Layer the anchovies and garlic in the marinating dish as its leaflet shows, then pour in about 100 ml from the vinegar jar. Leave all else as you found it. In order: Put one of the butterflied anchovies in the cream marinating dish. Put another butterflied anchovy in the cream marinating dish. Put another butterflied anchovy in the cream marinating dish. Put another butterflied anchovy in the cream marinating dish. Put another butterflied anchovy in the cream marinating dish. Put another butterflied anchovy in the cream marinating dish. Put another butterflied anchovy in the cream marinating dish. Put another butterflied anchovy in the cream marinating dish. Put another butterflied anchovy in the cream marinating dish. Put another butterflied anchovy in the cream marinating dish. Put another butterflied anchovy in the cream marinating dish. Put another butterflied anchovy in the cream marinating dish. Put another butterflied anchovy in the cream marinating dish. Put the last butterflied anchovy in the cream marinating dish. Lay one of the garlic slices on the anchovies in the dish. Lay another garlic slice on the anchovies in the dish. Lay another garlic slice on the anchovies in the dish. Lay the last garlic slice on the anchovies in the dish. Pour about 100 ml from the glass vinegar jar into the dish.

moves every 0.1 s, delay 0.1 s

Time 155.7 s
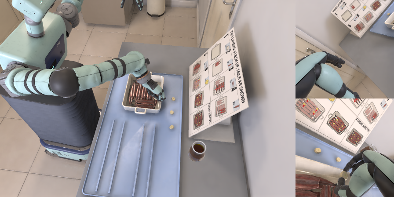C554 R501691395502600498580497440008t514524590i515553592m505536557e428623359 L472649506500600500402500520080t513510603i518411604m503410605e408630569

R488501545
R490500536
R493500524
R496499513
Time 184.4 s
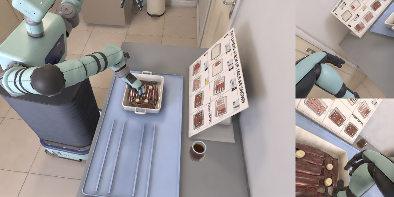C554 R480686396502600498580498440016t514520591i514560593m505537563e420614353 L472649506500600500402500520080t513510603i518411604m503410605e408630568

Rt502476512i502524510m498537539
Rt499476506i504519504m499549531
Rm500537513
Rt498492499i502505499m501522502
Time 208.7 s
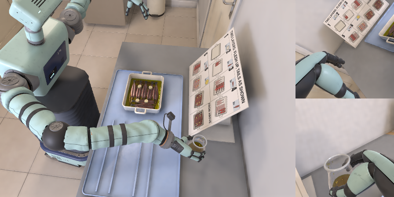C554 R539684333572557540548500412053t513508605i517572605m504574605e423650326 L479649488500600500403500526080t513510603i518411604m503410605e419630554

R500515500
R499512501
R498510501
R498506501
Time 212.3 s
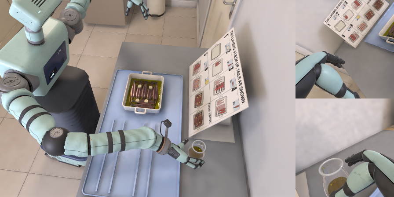C554 R534689329574555539547500412081t513490603i517589604m504590605e417651320 L479649488500600500403500526080t513510603i518411604m503410605e419630554

R467473483
R467471484
R470471486
R475473488
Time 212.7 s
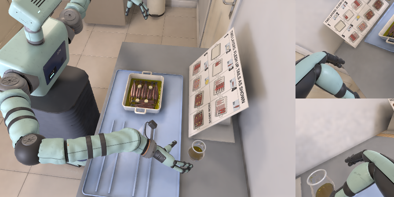C554 R522679323574555539546500411081t513490603i517589604m504590605e406644313 L479649488500600500403500526080t513510603i518411604m503410605e419630554

R481478490
R487484494
R492491497
hold
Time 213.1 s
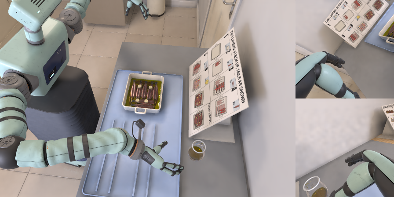C554 R513670318574555539547500412081t513490603i517589604m504590605e397639308 L479649488500600500403500526080t513510603i518411604m503410605e419630554

R498498500
hold
hold
hold
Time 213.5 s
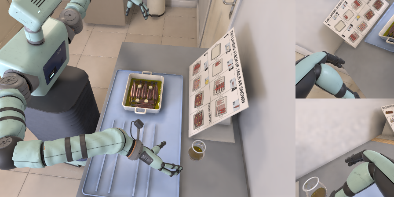C554 R513670318573555539547501412081t513490603i517589604m504590605e396639308 L479649488500600500403500526080t513510603i518411604m503410605e419630554

hold
hold
hold
hold
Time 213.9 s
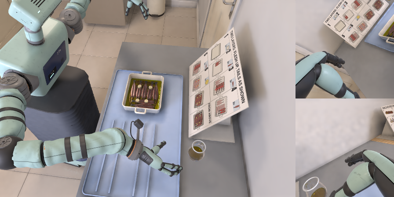C554 R513669318573555539547500412081t513490603i517589604m504590605e396639308 L479649488500600500403500526080t513510603i518411604m503410605e419630554

hold
hold
hold
hold
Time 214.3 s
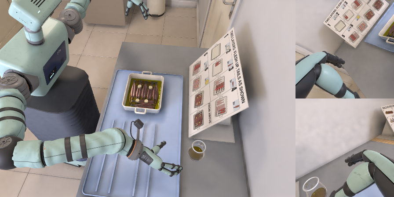C554 R513669318573555539547500412081t513490603i517589604m504590605e397639308 L479649488500600500403500526080t513510603i518411604m503410605e419630554

hold
hold
hold
hold
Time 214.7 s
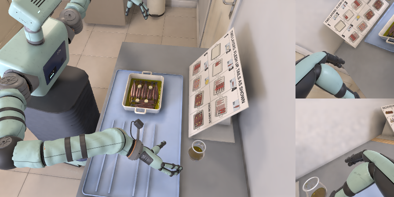C554 R513669318573555539547500412081t513490603i517589604m504590605e397639308 L479649488500600500403500526080t513510603i518411604m503410605e419630554

done
